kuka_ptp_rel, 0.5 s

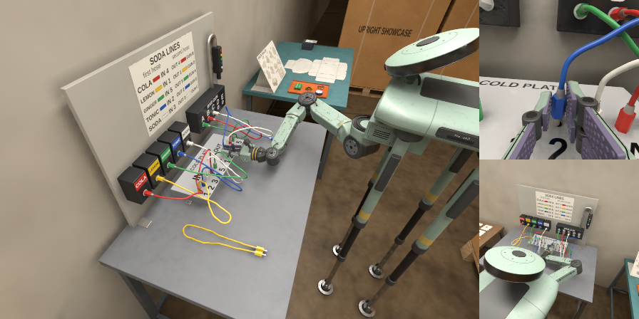R joints 34 95 -111 126 -5 -79 -76, 800 216 84, 97 20 -11, 21 -97 8, 17. Torso joints 620. Base. Camera 181 1022 915, 41 -62 -66, -84 -55 -1

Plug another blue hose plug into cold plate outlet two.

PTP_REL {A1 0.57, A2 1.34, A3 1.98, A4 0.80, A5 2.15, A6 0.22, A7 -0.92}
GRIP(0.3)
